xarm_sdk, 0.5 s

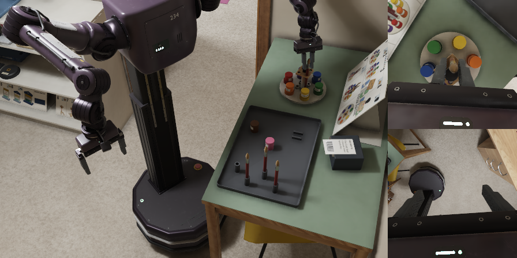R 424 -418 430, 0 0 -100, 0 -100 0, 110. L 276 589 156, 28 -13 -95, -41 -91 0, 21. Base. Camera 1310 -626 1447, -59 35 -73, 57 82 -8
right.set_servo_cartesian([424.4, -418.3, 429.5, 180.0, 0.1, 0.0])
right.set_gripper_position(850)
left.set_servo_cartesian([276.4, 588.7, 156.5, 180.0, -17.8, -24.5])
left.set_gripper_position(162)
base.move(0.0, 0.0, 0.0)

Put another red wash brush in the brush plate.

right.set_servo_cartesian([424.5, -418.0, 429.6, 180.0, 0.0, 0.1])
left.set_servo_cartesian([267.2, 592.4, 187.0, 180.1, -17.8, -24.5])
